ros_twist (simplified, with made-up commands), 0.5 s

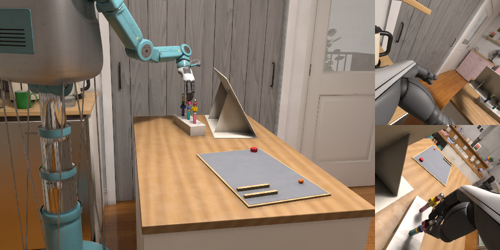R 392 -452 156, 0 1 -100, -86 -51 0, 8, tips 15 35 124, 24 58 125, 7 58 125. L 326 252 299, -8 -92 -37, -99 4 12, 96, tips 15 12 123, 21 -106 124, 4 -106 125. Base. Camera -1132 -957 463, 91 31 -27, 32 -95 2

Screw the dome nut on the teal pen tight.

right_twist: {linear: {x: -0.003, y: 0.000, z: 0.000}, angular: {x: -0.01, y: -0.01, z: 1.47}}
right_gripper: {position: 0.019}
right_thumb: {thumb_x: 0.000, thumb_y: -0.009, thumb_z: 0.000}
right_index: {index_x: 0.001, index_y: 0.012, index_z: 0.000}
right_middle: {middle_x: 0.000, middle_y: 0.008, middle_z: 0.001}
left_twist: {linear: {x: 0.000, y: 0.000, z: 0.000}, angular: {x: 0.00, y: 0.00, z: 0.00}}
left_gripper: {position: 0.096}
left_thumb: {thumb_x: 0.000, thumb_y: 0.000, thumb_z: 0.000}
left_index: {index_x: 0.000, index_y: 0.000, index_z: 0.000}
left_middle: {middle_x: 0.000, middle_y: 0.000, middle_z: 0.000}
cmd_vel: {linear: {x: 0.000, y: 0.000}, angular: {z: 0.000}}
